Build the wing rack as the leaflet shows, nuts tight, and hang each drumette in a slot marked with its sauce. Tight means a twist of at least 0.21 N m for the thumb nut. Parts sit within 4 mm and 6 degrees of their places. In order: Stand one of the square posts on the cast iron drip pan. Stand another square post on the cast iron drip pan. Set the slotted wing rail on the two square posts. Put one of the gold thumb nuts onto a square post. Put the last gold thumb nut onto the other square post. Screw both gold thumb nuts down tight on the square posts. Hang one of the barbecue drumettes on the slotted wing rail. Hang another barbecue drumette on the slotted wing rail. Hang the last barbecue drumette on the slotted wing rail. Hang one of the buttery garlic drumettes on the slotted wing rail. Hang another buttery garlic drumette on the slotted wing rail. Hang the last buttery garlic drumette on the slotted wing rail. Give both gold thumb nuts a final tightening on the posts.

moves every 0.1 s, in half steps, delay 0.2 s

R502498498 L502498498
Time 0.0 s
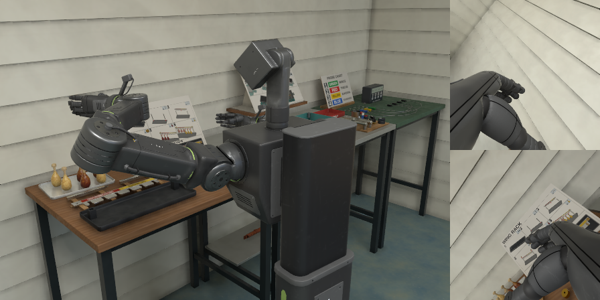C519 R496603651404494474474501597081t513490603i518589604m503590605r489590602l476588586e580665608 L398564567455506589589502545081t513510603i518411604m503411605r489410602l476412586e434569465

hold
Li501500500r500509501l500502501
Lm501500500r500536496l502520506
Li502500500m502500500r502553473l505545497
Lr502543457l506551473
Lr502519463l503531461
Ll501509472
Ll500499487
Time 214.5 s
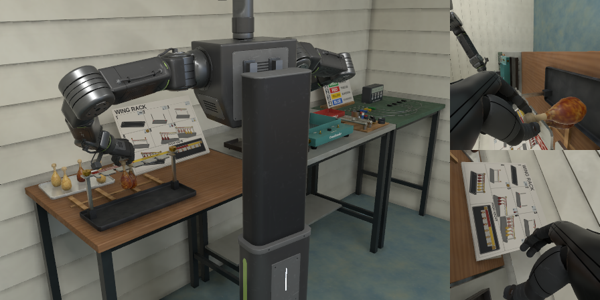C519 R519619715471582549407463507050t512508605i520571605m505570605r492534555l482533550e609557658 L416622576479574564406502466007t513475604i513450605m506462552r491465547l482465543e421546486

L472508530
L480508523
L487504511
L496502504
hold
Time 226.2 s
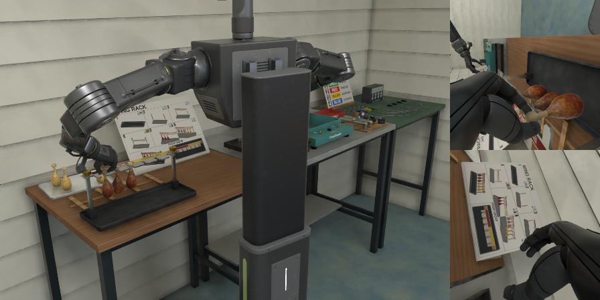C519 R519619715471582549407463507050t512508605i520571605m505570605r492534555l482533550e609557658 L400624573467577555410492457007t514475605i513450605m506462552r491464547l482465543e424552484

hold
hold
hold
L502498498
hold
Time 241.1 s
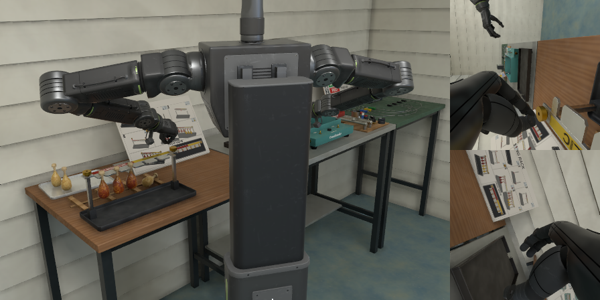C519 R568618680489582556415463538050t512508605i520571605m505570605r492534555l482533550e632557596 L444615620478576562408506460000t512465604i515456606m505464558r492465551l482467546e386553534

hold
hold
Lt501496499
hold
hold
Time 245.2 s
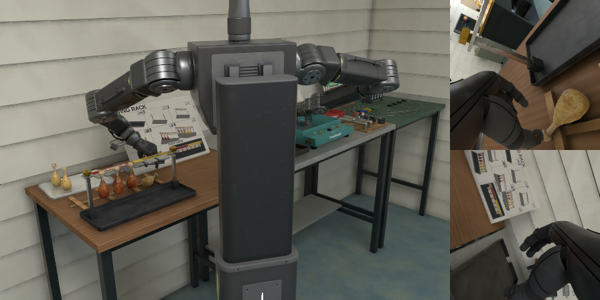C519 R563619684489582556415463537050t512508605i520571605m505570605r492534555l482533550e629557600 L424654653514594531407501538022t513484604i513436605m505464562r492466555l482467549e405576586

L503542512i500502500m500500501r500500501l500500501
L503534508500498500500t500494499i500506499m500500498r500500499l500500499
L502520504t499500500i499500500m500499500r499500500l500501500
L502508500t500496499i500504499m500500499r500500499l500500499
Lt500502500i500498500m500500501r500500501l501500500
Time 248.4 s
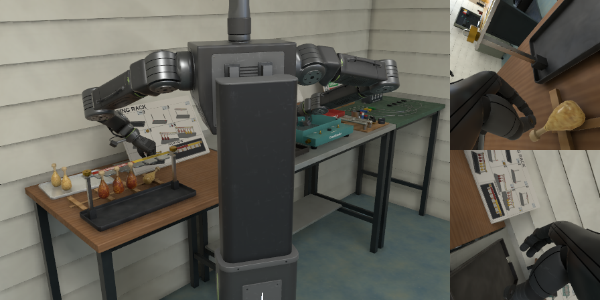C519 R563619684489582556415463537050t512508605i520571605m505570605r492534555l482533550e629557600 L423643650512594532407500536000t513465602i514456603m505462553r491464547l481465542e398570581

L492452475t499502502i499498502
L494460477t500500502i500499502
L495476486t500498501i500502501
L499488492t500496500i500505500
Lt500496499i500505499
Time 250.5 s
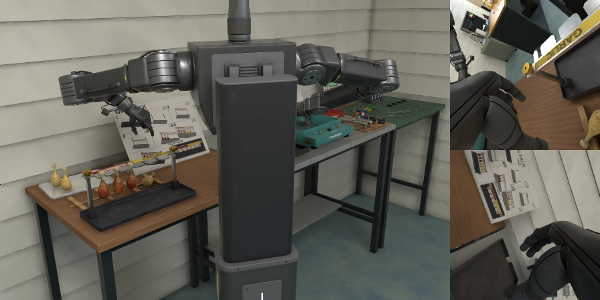C519 R563619684489582556415463537050t512508605i520571605m505570605r492534555l482533550e629557600 L421614646512594532407500536040t513497604i512424605m505464562r491466555l482467550e388558571

B502472511
B502462514
B502454516
B503447519
B503443521
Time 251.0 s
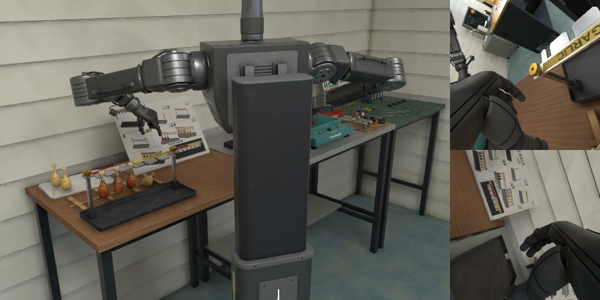C519 R573619691487582556413463534050t512508605i520571605m505570605r492534555l482533550e643557609 L432614647511594532405500532040t513497604i512424605m505464562r491466555l482467550e403558571

L500500498 B503441521
B504442521
B504444520
B503448518
B502455516
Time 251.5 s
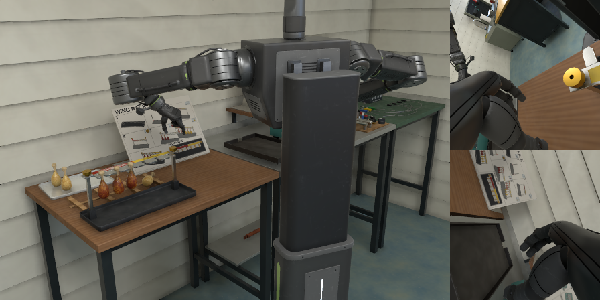C519 R593619706482582554411463526050t512508605i520571605m505570605r492534555l482533550e666557629 L457614650508594533403500523040t513497604i512424605m505464562r491466555l482467550e431558571

B502464513
B501474510
B501485506
hold
hold
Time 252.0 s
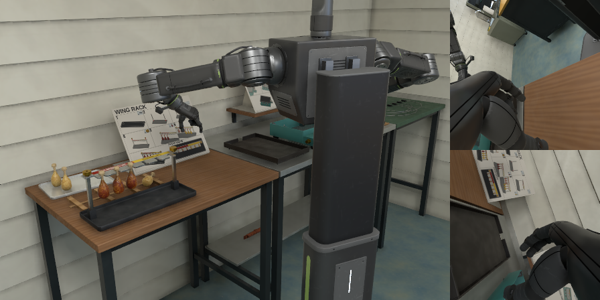C519 R601619714480582553410463523050t512508605i520571605m505570605r492534555l482533550e679557641 L467614652506594533402500520040t513497604i512424605m505464562r491466555l482467550e446558573

hold
hold
hold
hold
hold
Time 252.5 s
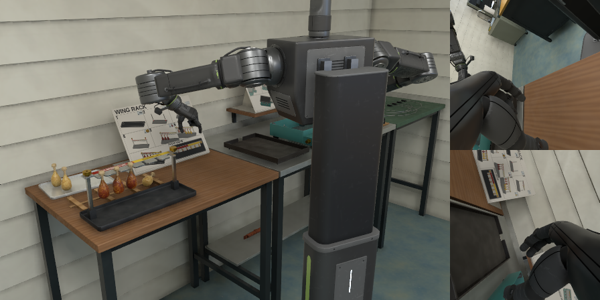C519 R600619713480582554410463523050t512508605i520571605m505570605r492534555l482533550e679557641 L466614652507594533402500520040t513497604i512424605m505464562r491466555l482467550e446558573

hold
hold
Lm500500501
Lt500503500i502497500m499499507
Lt500507500i504492500m499494523
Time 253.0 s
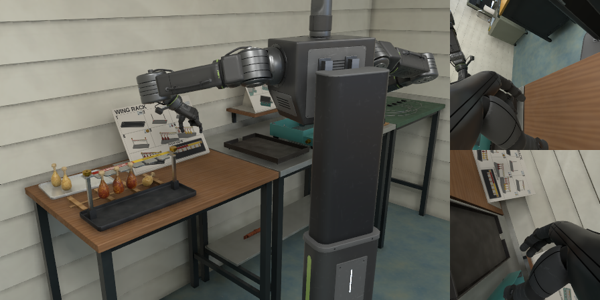C519 R600619713480582554410463523050t512508605i520571605m505570605r492534555l482533550e679557641 L466614652507594533402500520040t513497604i512424605m505464562r491466555l482467550e446558573

Lt500511500i505489500m499472538
Lt500510499i505492500m501452534
Li502495499m501460518
Li502498499m501475502
Lm500488499
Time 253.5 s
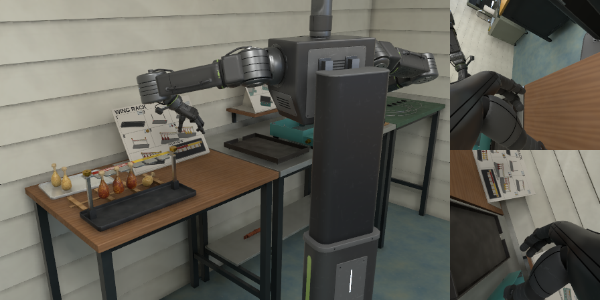C519 R600619713480582553410463523050t512508605i520571605m505570605r492534555l482533550e679557641 L466614652507594533402500520080t513510604i519412605m505422606r491466555l482467550e446558573

hold
L500498496498498502500t500496501i501504500m500507500
L498496494492490503500t500491501i500509500m500513500
L495494492484480505500t500487501i500509500m500512500
L491492487473470508500t500495500m500505500
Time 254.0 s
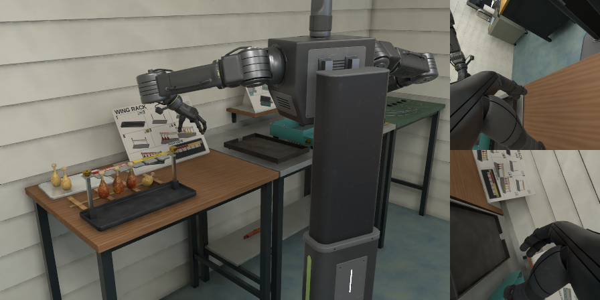C519 R600619713480582553410463523050t512508605i520571605m505570605r492534555l482533550e679557641 L466614652504595531401499516069t513503605i520422607m505421605r491466555l482467550e446557573

L487492485465462512500t500496500i500500499m500503500
L485490485461456513500t500499500i500498499m500501500
L485492485459452513500t500493500i500501500m500504500r500500499e499476514
L485494485459450515500t500498500m500501500r501500500e501472518
L483496487461450515500t500496500i500503500m500502500r500500499e501470518
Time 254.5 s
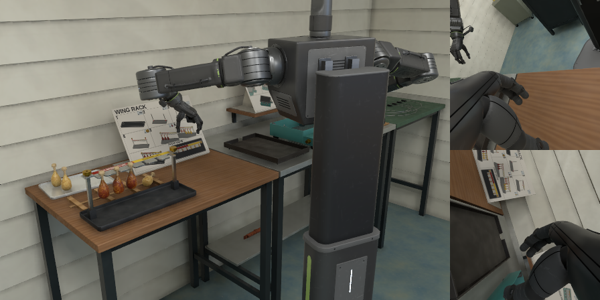C519 R600619713480582554410463523050t512508605i520571605m505570605r492534555l482533550e679557641 L463613648492600505401492489059t513497605i520424605m505426605r491466555l482467550e446554574

L483498487463450517500t500501500i500501500m500498500r500500501e502474522
L483502487465448520500e502474522
L483504489467448520500e504476522
L483508489470446522500e504472524
L483510491472446522500e505474520
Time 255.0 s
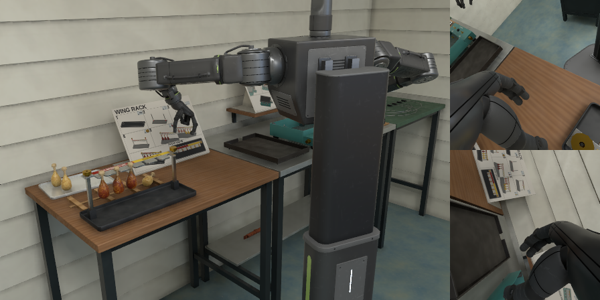C519 R600619713480582553410463523050t512508605i520571605m505570605r492534555l482533550e679557641 L458613644483593468417469453057t513495605i520426606m505425605r492466556l482467550e446548578

L482512493474446524500e506482523
L480514493476446524500e506490523
L478514494478444527500
L478516494482444529500
L478516496484444529500
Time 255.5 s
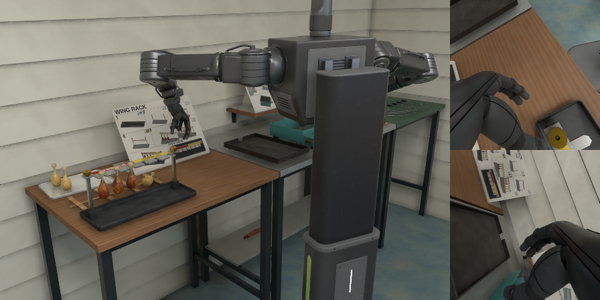C519 R600619713480582553410463523050t512508605i520571605m505570605r492534555l482533550e679557641 L454616642486581443451444433057t513495605i520426606m505425605r492466556l482467550e447544582

L476516500488444531500
L476516500490444531500
L474516502494444532500
L472518504496444534500e509496521
L470518506498444534500e510496523
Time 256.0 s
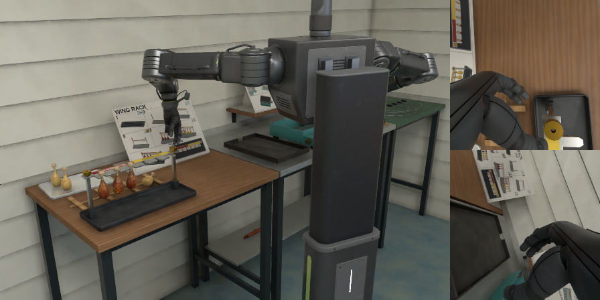C519 R600619713480582553410463523050t512508605i520571605m505570605r492534555l482533550e679557641 L448620642496573432499432427057t513495605i520426606m505425605r492466556l482467550e449543586

L470520506501446536500e510500523
L469520508505446536500e510500523
L467520510507448537500
L465520512511448537500
L463524513513448537500
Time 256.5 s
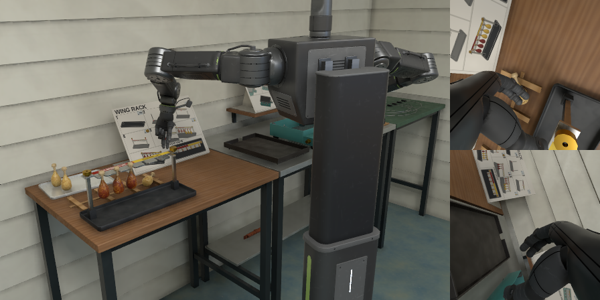C519 R600619713480582553410463523050t512508605i520571605m505570605r492534555l482533550e679557641 L442624644505574433543438434058t513495605i520426606m505425605r492466556l482467550e451543591

L463526515517450537500
L461530515519452537500
L459532517523452540500
L459534519525454540500
L458536521529456540500
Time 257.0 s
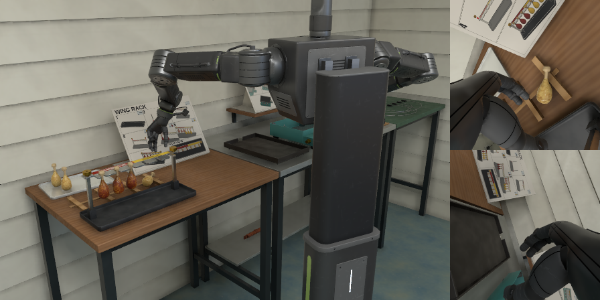C519 R600619713480582553410463523050t512508605i520571605m505570605r492534555l482533550e679557641 L433631649506584446581464453058t513496605i520426606m505425605r492466556l482467550e454547595

L461540519529458538500
L463548513526462534500
L470554504520470527500
L480560493513482517500
L489552485507492509500
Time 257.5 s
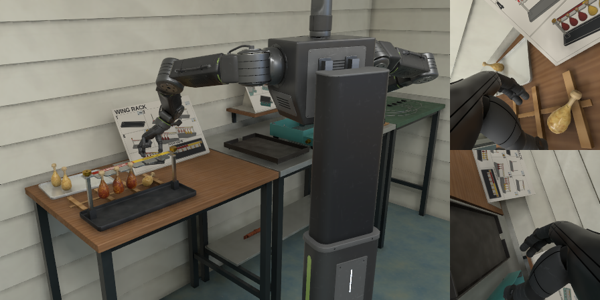C519 R600619714480582553410463523050t512508605i520571605m505570605r492534555l482533550e679557641 L423642654496593465598497480058t513496605i520426606m505425605r492466556l482467550e459556602

L497534488504498504500
L499514492
hold
hold
L499516490t500499500i500501500m500502500
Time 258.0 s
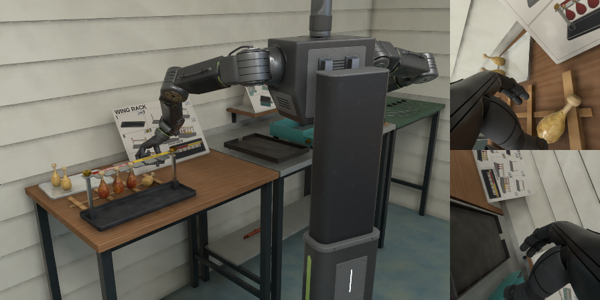C519 R600619713480582554410463523050t512508605i520571605m505570605r492534555l482533550e679557641 L422648652494594467598500482058t513496605i520426606m505425605r492466556l482467550e461561602

L497534484t500498500m500501500
L495548480t500491500i500504500m500504500r500500498l500500499
L495550480500498500500t500499500i501500500m500501500r500500499l500500501
L495546480t500492500i500504500m500505500r500500499l501500500
L497540482t500503500i500501500m500501500r500500501
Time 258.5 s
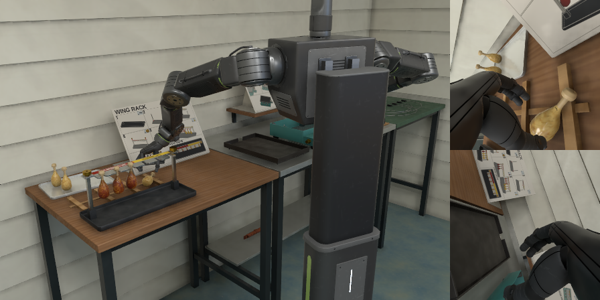C519 R600619713480582553410463523050t512508605i520571605m505570605r492534555l482533550e679557641 L421657649494594466598500482050t513491605i520428606m505428605r492466555l482467550e463566602

L499534484
L501526488i500499500
L501516492m500499500
L500506494
hold
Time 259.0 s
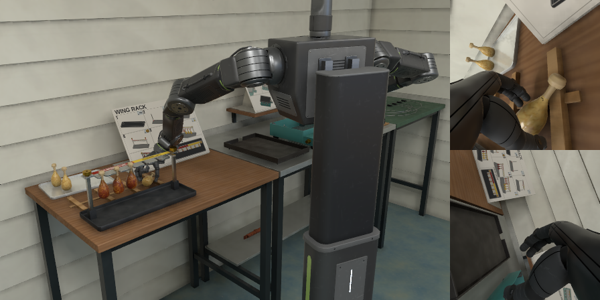C519 R600619713480582553410463523050t512508605i520571605m505570605r492534555l482533550e679557641 L421663647494594466598500483051t513493605i520429606m505429605r492466555l483467550e465572602

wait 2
Lt502488500i498507500m498506501
Lt502485500i499504501m498504502
Li499504501m498504502
Li500505501m499505501
Lt500496499i500506500m500507500
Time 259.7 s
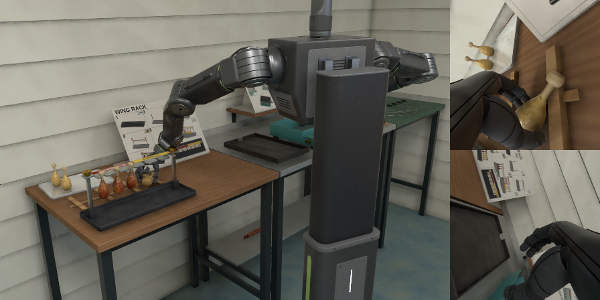C519 R600619713480582553410463523050t512508605i520571605m505570605r492534555l482533550e679557641 L421663647494594466598500483036t514481605i519433606m503432607r492466556l483467550e465572602

Lt500494499i500508500m500508499
Lt500493499i500507499m500509498
Lt500491498m500509497
Lt499489498
Lt499487498m501507498
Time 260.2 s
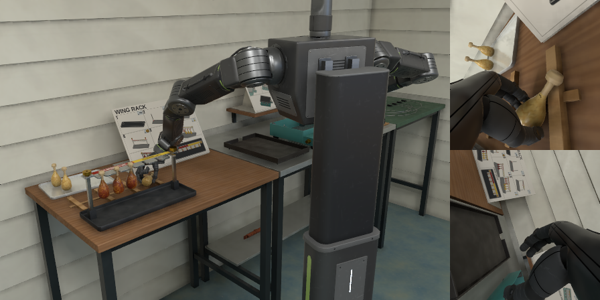C519 R600619714480582553410463523050t512508605i520571605m505570605r492534555l482533550e679557641 L421663647494594466598500483032t515482605i519437607m502437607r492466556l483467550e465572602

Lt499484498
hold
hold
L500482496
L498462498
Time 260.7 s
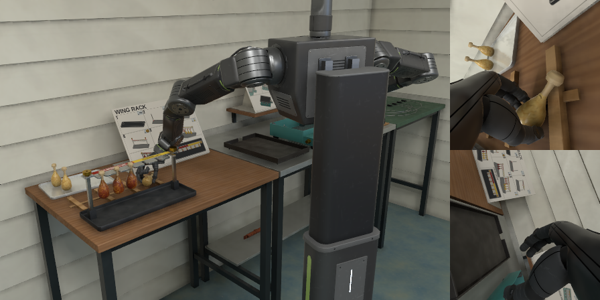C519 R600619713480582553410463523050t512508605i520571605m505570605r492534555l482533550e679557641 L421663647494594466598500483031t514481606i519437607m503437607r492466556l483467550e465572602

L498442498
L500434496
L502438496
L502450496
L500468498
